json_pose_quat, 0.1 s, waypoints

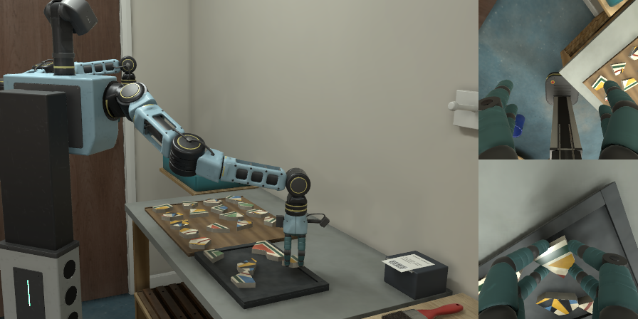R 39 -745 54, 0 0 -100, -97 -24 0, 22, tips 19 -19 130, 19 19 130, -19 21 131, -19 -20 131. L 511 54 327, 0 0 -100, 0 -100 0, 112, tips 19 66 131, 19 -66 131, -19 -66 131, -19 66 131. Base. Camera -1296 -1051 636, 92 33 -22, 34 -94 2
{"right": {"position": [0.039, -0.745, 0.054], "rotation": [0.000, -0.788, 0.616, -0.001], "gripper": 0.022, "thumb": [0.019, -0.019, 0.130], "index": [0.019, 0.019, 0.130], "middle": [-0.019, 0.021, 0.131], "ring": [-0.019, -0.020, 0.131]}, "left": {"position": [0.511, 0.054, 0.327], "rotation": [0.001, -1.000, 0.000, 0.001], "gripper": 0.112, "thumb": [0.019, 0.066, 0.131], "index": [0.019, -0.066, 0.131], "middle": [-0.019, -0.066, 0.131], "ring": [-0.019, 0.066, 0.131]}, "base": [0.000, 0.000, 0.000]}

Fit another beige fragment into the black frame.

{"right": {"position": [0.039, -0.746, 0.044], "rotation": [0.000, -0.787, 0.617, -0.001], "gripper": 0.008, "thumb": [0.018, -0.010, 0.128], "index": [0.019, 0.005, 0.125], "middle": [-0.019, 0.005, 0.125], "ring": [-0.019, -0.005, 0.126]}, "left": {"rotation": [0.001, -1.000, 0.000, 0.000]}}
